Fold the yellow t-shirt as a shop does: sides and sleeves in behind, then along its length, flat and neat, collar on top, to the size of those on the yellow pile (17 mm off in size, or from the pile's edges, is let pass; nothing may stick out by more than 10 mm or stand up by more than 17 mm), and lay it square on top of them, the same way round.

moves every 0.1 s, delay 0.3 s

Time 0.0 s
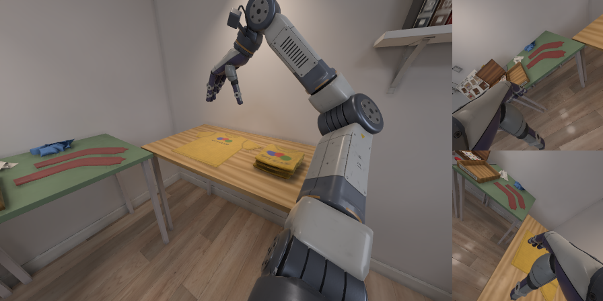C526 R501517375499600500417499555096t515488623i521606624m504606625r487607622l472604602e575525337 L410517299500600500583500445096t515512623i521394624m504394625r487393622l472396602e414501210 E444526

hold
B500495500
B500483500
B500468500
B500455500
B500447500
B500445500
B500451500
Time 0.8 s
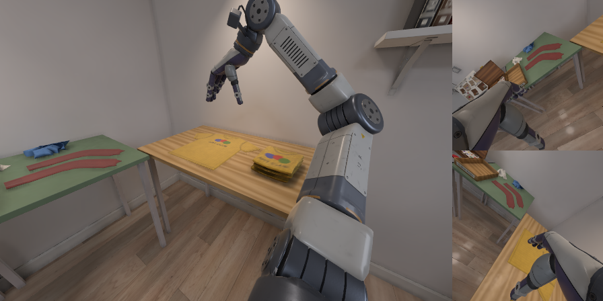C526 R501516375499600500417499555096t515488623i521606624m504606625r487607622l472604602e574525336 L410517299500600500583500445096t515512623i521394624m504394625r487393622l472396602e413501209 E444526

B500460500
B500475500
B500490499
B500500492
B500503480
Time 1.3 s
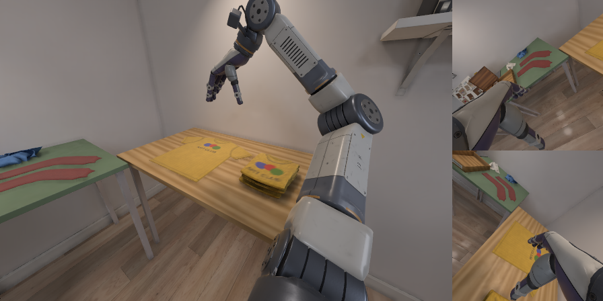C526 R500517375499600499417499555096t515488623i521606624m504606625r487607622l472604602e573525336 L410517299500600499583500445096t515512623i521394624m504394625r487393622l472396602e413501208 E444526

B500501467
B500500455
B500499444
B500499435
B500499429
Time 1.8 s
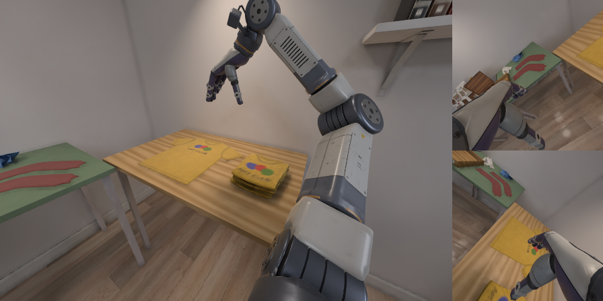C526 R501516375499600500417499555096t515488623i521606624m504606625r487607622l472604602e573525339 L410517299500600500583500445096t515512623i521394624m504394625r487393622l472396602e415501209 E444526

B500500426
B500500426
B500500427
B500500431
B500500436
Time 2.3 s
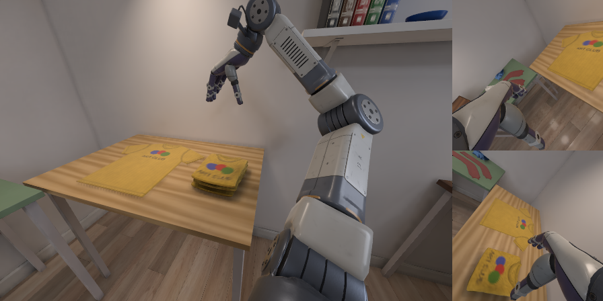C526 R501517375499600500417499555096t515488623i521606624m504606625r487607622l472604602e571525339 L410517299500600499583500445096t515512623i521394624m504394625r487393622l472396602e415501208 E444526

B500500444
B500500454
B500500466
B500500480
hold
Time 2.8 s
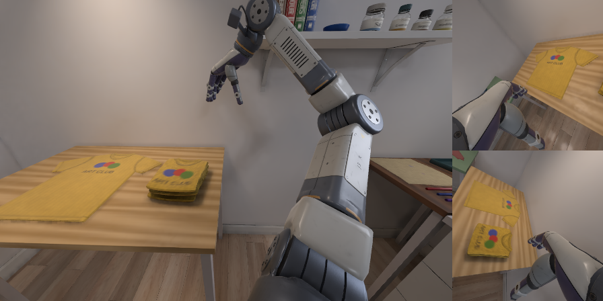C526 R501517375499600500417499555096t515488623i521606624m504606625r487607622l472604602e573525339 L410517299500600499583500445096t515512623i521394624m504394625r487393622l472396602e414501209 E444526

hold
hold
hold
hold
R500499500 L500499500
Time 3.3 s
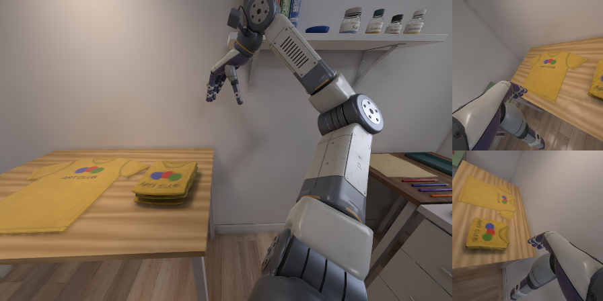C526 R501517375499600500417499555096t515488623i521606624m504606625r487607622l472604602e575525337 L410517299500600500583500445096t515512623i521394624m504394625r487393622l472396602e414501211 E444526

R500495500e500495500 L500495500e500495500
R500487500e500488500 L500487500e500487500
R500480500e500480500 L500479500e500480500
R500475500e499475499 L500474500e501477501
R500472500e499473498 L500472500e502476501
R500475500e499475499 L500476500e501477500
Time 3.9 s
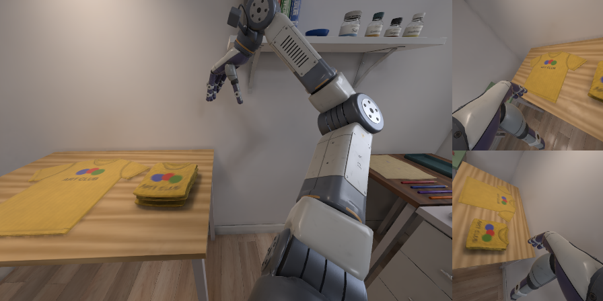C526 R501516375499600500417500555096t515488623i521606624m504606625r487607622l472604602e575525337 L410517299500600500583500445096t515512623i521394624m504394625r487393622l472396602e415502210 E444526

R500478500e500478500 L500479500e500478499
R500480500e500480501 L500480500e499479499
R500480500e501480501 L500479500e499479499
R500484500e502483502 L500483500e497480498
R500491500e502491502 L500492500e498487498
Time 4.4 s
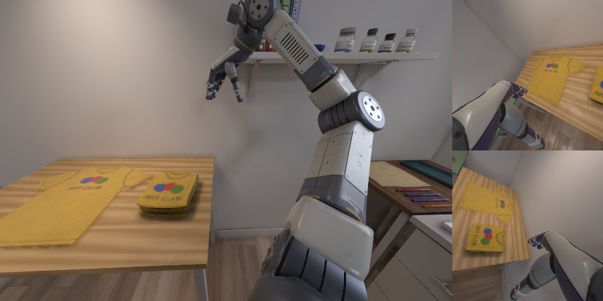C526 R500515375499600500417500555096t515488623i521606624m504606625r487607622l472604602e574524337 L410515299500600500583500445096t515512623i521394624m504394625r487393622l472396602e415502211 E444526

Le499495499
hold
L500499500
hold
hold
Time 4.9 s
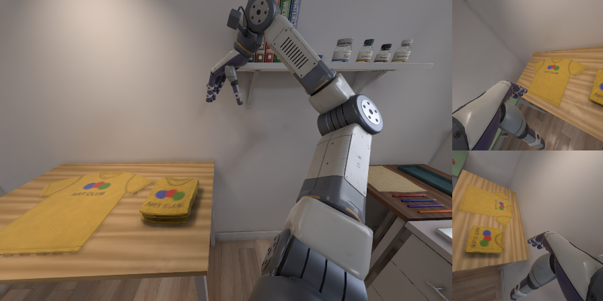C526 R500517375499600500417499555096t515488623i521606624m504606625r487607622l472604602e575525338 L410517299500600500583500445096t515512623i521394624m504394625r487393622l472396602e414501210 E444526

E512503
E538510
E571519
E599527
E610530
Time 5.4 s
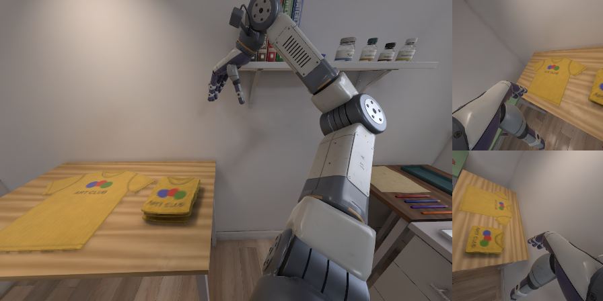C526 R504517375499600500418499557096t515488623i521606624m504606625r487607622l472604602e577524336 L412517302500600500582500443096t515512623i521394624m504394625r487393622l472396602e414501213 E445526

E602527
E574520
hold
hold
hold
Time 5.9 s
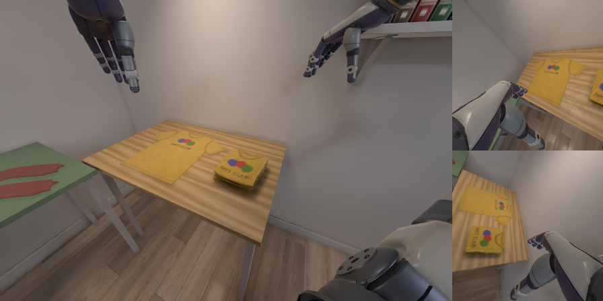C534 R576513356499600500456500590096t515488623i521606624m504606625r487607622l472604602e621521286 L459514337500600500544500410096t515512623i521394624m504394625r487393622l472396602e418498258 E474534

hold
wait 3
L498505504500498500500t500489501i500511501m500512500r500512500l500509504
L497510509500497500500
L496515513500496500500t500487501i500513500m500512500r500511500l500507503
L495518514500494500500t500488500i500511500m500512500r500512500l501508503
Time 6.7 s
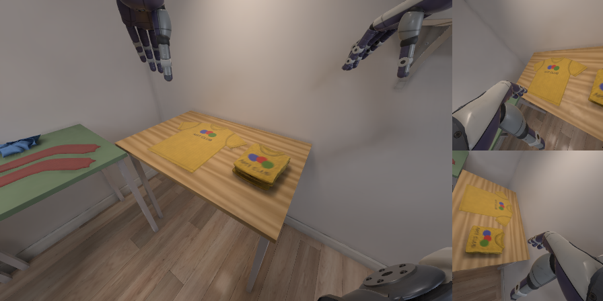C536 R588513349499600500465500594096t515488623i521606624m504606625r487607622l472604602e626521275 L470513341500600500535500406096t515512623i521394624m504394625r487393622l472396602e422497266 E479536

L494521516500493500500t500488500i500512500m500512500r500512500l501513503
L493523517500493500500t500490500i500505500m500510500r500511500
L493526519500493500500t500496500i500505500r500505500
L493529520500493500500t500501500i500501500m500501500
L493532521500492500500t500494500i500505500m500501500e503511511
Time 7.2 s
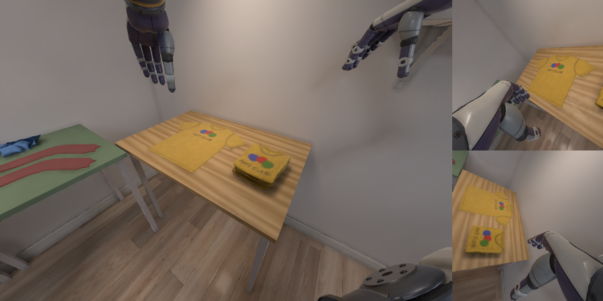C536 R588513349499600500465499594096t515488623i521606624m504606625r487607622l472604602e626521275 L468521347500600500543500410063t515492625i521415625m504414625r488414622l473411608e422500270 E479536

L492534521501491500500t500498500i500501500
L493536521501491500500t500493500i500504500m500503500
L493537521500492500500t500501500i500499500m500501500
L493538521500492500500i500499500
L492539520500492500500m500499500
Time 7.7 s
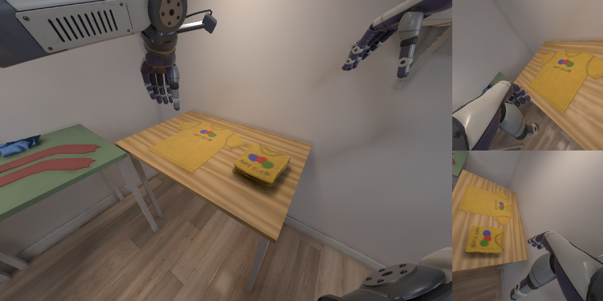C536 R588513349499600500465499594096t515488623i521606624m504606625r487607622l472604602e626521275 L464537358500600500556500417051t515485625i521420625m504419625r488419622l473417609e423507276 E479536

L493541519500492500500e507518513
L493541519501492500500
L494541518501493501500e506526515
L494541517500493501500e504536517
L494541516500493500500e504540517
